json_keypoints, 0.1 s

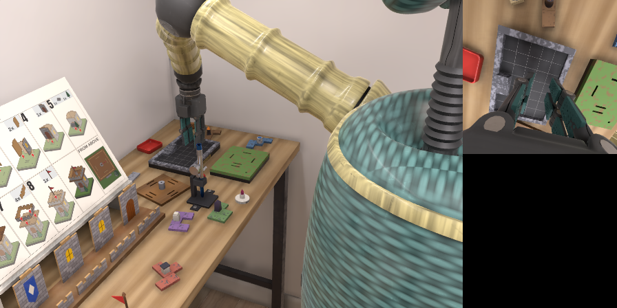R 764 -587 886, 0 0 -100, -100 -1 0, 31. Base. Camera 43 556 1574, 40 -78 -49, -90 -44 -3
{"arm": {"points": [764.5, -586.3, 1006.0, 789.4, -586.4, 886.0, 738.8, -586.8, 886.1]}, "base": [0.0, 0.0, 0.000]}

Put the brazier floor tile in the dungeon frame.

{"arm": {"points": [764.8, -586.7, 1015.1, 789.5, -586.9, 895.0, 738.9, -587.2, 895.2]}}
